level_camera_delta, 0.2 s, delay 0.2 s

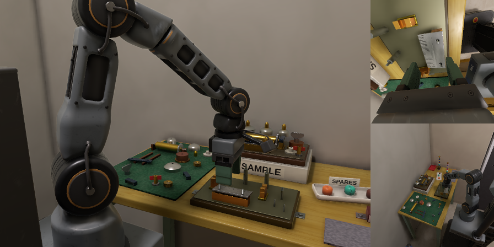R 108 314 700, 2 100 3, -44 3 -90, 58. Base. Camera 1261, 0 25 97, 100 1 0

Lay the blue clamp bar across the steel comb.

R438487566499495501470
